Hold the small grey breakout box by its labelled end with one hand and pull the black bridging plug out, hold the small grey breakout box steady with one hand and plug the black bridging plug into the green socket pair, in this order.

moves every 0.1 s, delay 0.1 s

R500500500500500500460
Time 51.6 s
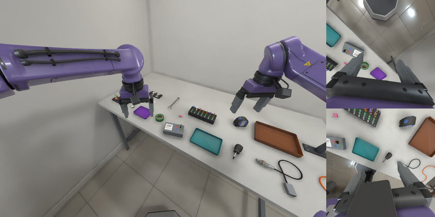C541 R589578336500600500600500507094e625551266 L477582334500600500400500493094e427517267

R496502501500497500460 L502502502498497499500
R490505504500492500460 L504506505496493497500
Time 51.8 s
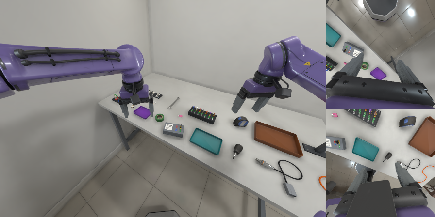C541 R588578336500600500600500507054e625551266 L477582334500600500400500493094e427517268

R479510507500487500480 L508512510493488494500
R469515511500483500500 L512518515491484492500
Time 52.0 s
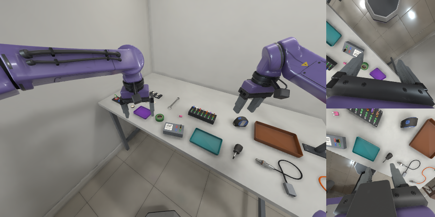C541 R586579337500600500599500514034e624550268 L478583335503600497401502487094e428518270

R461519514500480500500 L515522520489481491500
R458520515500479500500 L517524521489480490500
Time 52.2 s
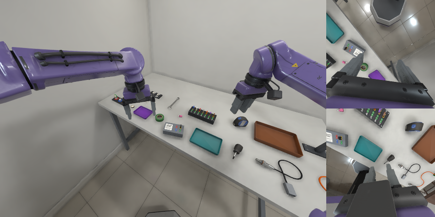C541 R580582339500600500597500524034e622550271 L481587338508599491403506477094e430521274

R458521515500479500500 L519525521489480490500
R458522515500479501500 L519525521489480490500
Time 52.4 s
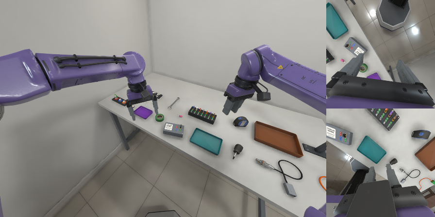C541 R575584341501600500594500533034e621549272 L483590340513598487406508468094e431522276

R458523515501479501500 L519525521489480490500
R458523515501478501500 L519525521489480490500
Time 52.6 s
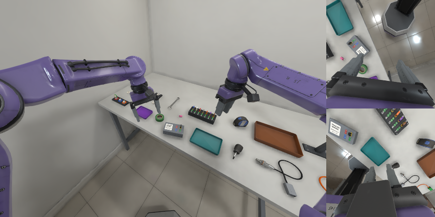C541 R568588343500600499590500544034e618549277 L486594344520596483410511457094e432526281

R458524515501478501500 L520526520489480490500
R459524515500478500500 L520526519489480491500
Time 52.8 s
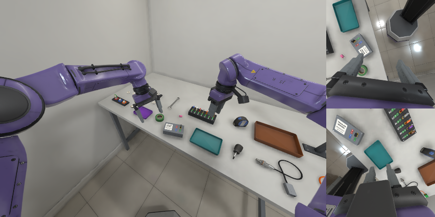C541 R560593346500600500582500557034e613549283 L490599348530593478418513444094e435533287

R459526514500479500500 L520527518489480491500
R460527514500479500500 L520527518489480490500
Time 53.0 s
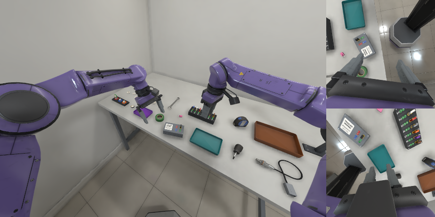C541 R553597349501600499575500567034e609549287 L494603351537590476426513434094e436538291

R460528514501479501500 L521527517489480490500
R461529513501478501500 L521527516489480490500
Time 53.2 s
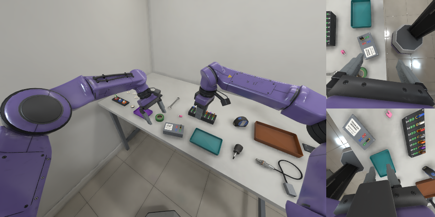C541 R548600350501600499568500573034e607549289 L496607353542587475432512427094e437540292

R463530513501478501500 L522527514489480490500
R465532512500478501500 L522528512489479490500
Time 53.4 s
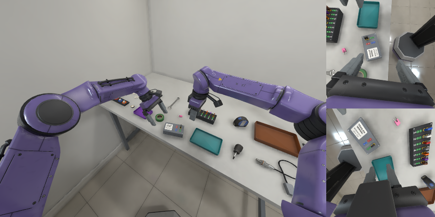C541 R540606353500600500556500583034e601551295 L500612356552582475444510418094e438548296

R468533511500479501500 L522528509489479490500
R472534509500479500500 L521526506489480491500
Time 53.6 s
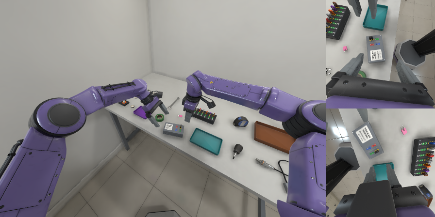C541 R536610355500600499548501587034e599552297 L503616358557578476452508413094e438550297

R480530507501481500500 L518521503490482491500
R487524505501483500500 L514515501492484492500
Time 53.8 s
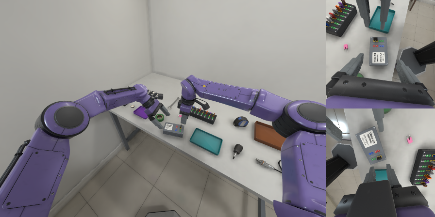C541 R532616356500600499538501593034e595554300 L507620359564574478462504407094e438553298

R493515502501488501500 L509509500494488494500
hold
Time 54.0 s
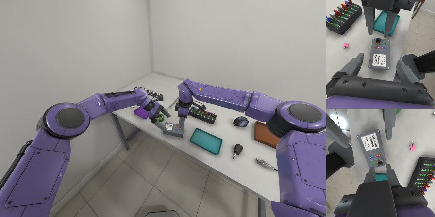C541 R530620357500600500529500596034e592556301 L509623359569570480471501404094e437555299

R499502500
R500500500500499500500
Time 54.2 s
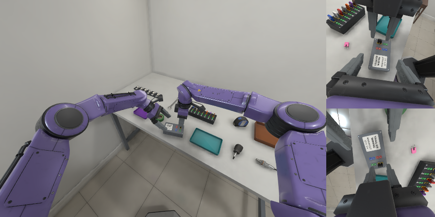C541 R529621357500600500525500597034e592557302 L510623359571568481475500403094e436556299

hold
hold
R500502500 L503507498
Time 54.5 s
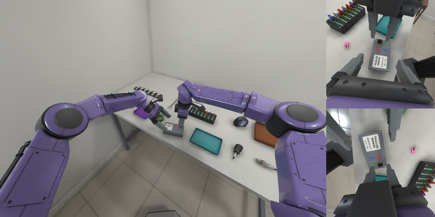C541 R529621357500600500525500597034e592557302 L510623359571568481475500403094e436556299

R500505499 L506515497
R500509499 L509520496
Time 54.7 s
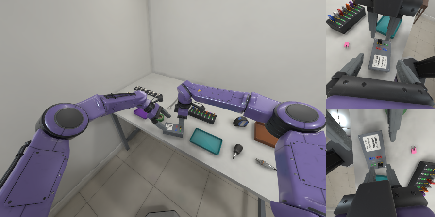C541 R529621357500600500525500597034e592557302 L510624359571568482475500403094e436556299

R500513499 L509520497
R500514499 L507515498
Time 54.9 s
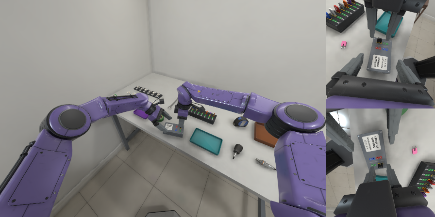C541 R529623357500600500525500597034e592558302 L512628358571568481475500403094e437557300

R499513499 L504511499500500500488
R499510499
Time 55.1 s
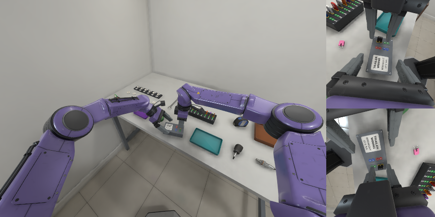C541 R529626357500600500525500597034e592559303 L513631358571568481475500403082e438559300

R500507500 L501502500
R500504500
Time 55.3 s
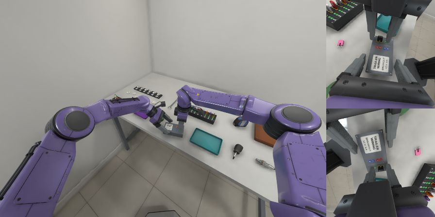C541 R529627357500600500525500597034e592560303 L513631358571568481475500403082e438560300

hold
hold
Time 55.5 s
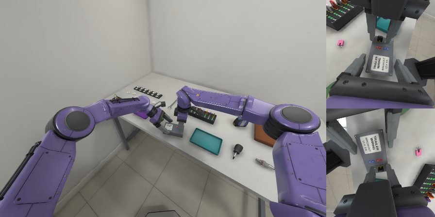C541 R529628357500600500525500597034e592560303 L513631358571568481475500403082e438560300

L500500500500500500460
L500500500500500500460
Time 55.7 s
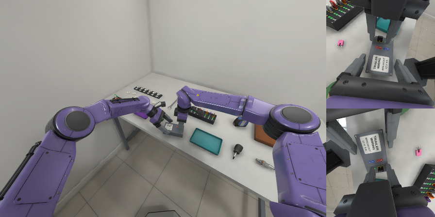C541 R529628357500600500525500597034e592560303 L513631358571568481475500403080e438560300

R500500500 L500500500500500500460
L500500500500500500490
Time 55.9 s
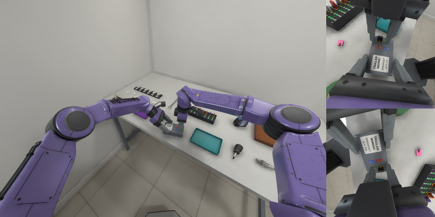C541 R529628357500600500525500597034e592560303 L513631358571568481475500403069e438560300

L500503500500500500490
L500508500500500500490
L500511499
hold
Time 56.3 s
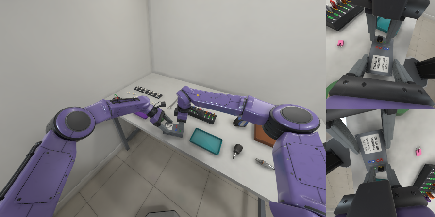C541 R529628357500600500525500597034e592560303 L513631358571568481475500403069e438560301

hold
hold
hold
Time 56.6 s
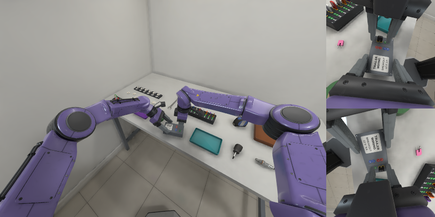C541 R529628357500600500525500597034e592560304 L513631359571568481475500403069e438561301

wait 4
R500501503
hold
R500502503
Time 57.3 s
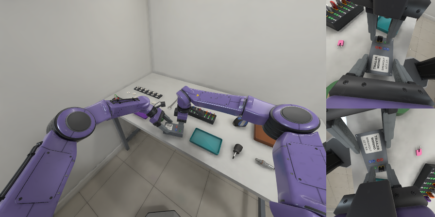C541 R529627357500600500525500597034e592560304 L513631359571568481475500403069e438561301

hold
hold
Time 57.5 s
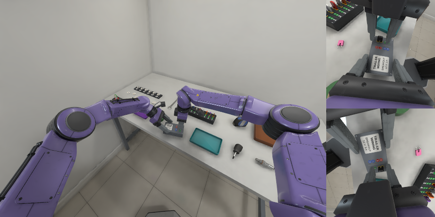C541 R529628357500600500525500597034e592560304 L513631359571568481475500403069e438561301

hold
R499501502500500500491
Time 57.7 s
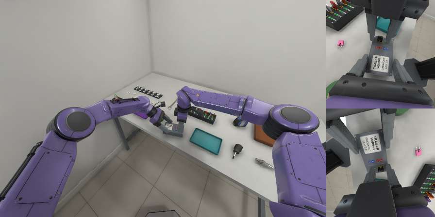C541 R529628357500600500525500597034e592560304 L513631359571568482475500403069e438561301

R499501502500500500466
hold
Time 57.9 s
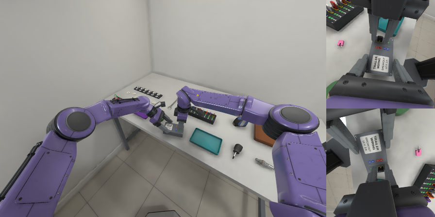C541 R529628358500600500525500597015e592560304 L513631359571568482475500403069e438561301

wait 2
R500500502
R500498502
R500496502
R500493502
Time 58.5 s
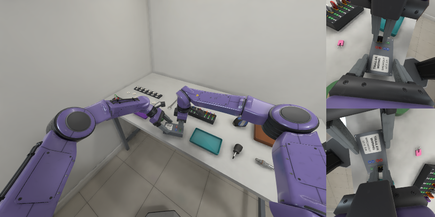C541 R529628357500600500525500597015e592560304 L513631359571567482475500403069e438560301

R500490501
R500488501
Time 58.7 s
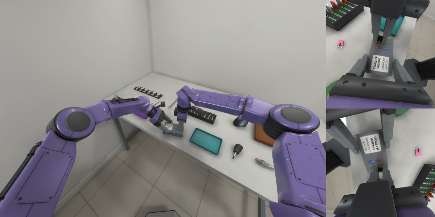C541 R529627357500600500525500597015e592560304 L513631358572567482475500403069e438560301

R499488500
R498492496
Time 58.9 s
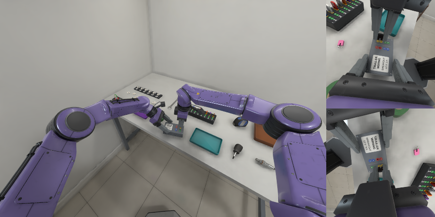C541 R529625357500600500525500597015e592559303 L513631359572567482475500403069e438561301

R497496491
R496502486
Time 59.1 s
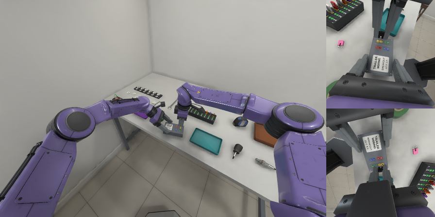C541 R529623357500600500525500597015e593558303 L513631359572567482475500403069e438561301

R496506485
R497506490
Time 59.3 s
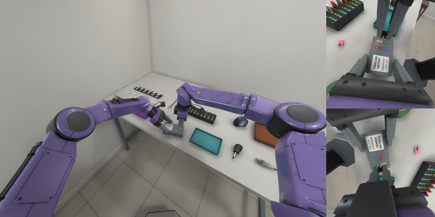C541 R528623354500600500525500597015e594558302 L513631359572567482475500403069e438561301

hold
hold
